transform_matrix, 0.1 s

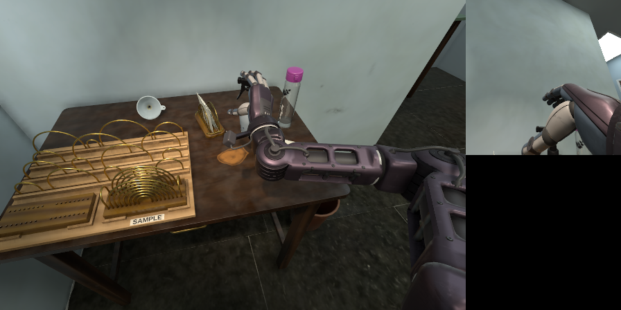R 583 -125 976, 90 32 -31, 43 -47 77, 79, tips 12 -7 104, 18 85 105, 3 85 105, -11 85 102, -23 84 88. Base. Head -12 46. Camera 130 -18 1245, 68 -14 -72, -20 -98 0
matrix: -0.104 0.430 0.897 0.583 0.823 -0.469 0.321 -0.125 0.558 0.772 -0.305 0.976; gripper: 0.079; thumb: 0.012 -0.007 0.104; index: 0.018 0.085 0.105; middle: 0.003 0.085 0.105; ring: -0.011 0.085 0.102; little: -0.023 0.084 0.088
base: 0.000 0.000 0.000
head: -0.203 0.797

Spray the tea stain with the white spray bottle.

matrix: -0.130 0.322 0.938 0.591 0.760 -0.575 0.303 -0.130 0.637 0.752 -0.170 0.967; middle: 0.004 0.086 0.105; ring: -0.011 0.086 0.102; little: -0.023 0.085 0.087
head: -0.201 0.796
